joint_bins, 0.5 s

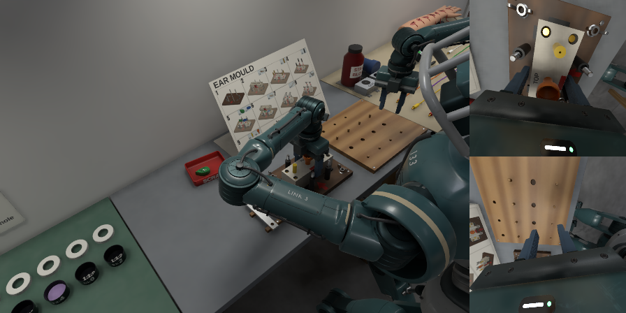R joints 145 55 -124 124 -58 86 132, 338 -224 136, 0 0 -100, -96 -30 0, 38. L joints 100 31 -93 111 100 -88 -11, 394 75 44, 0 -2 -100, -100 1 0, 70. Torso joints 305. Base. Camera -76 621 751, 63 -39 -67, -60 -79 -10

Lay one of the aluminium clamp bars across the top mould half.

128 128 128 128 128 128 128 88 146 128 135 123 148 118 138 162 129 128 128 128
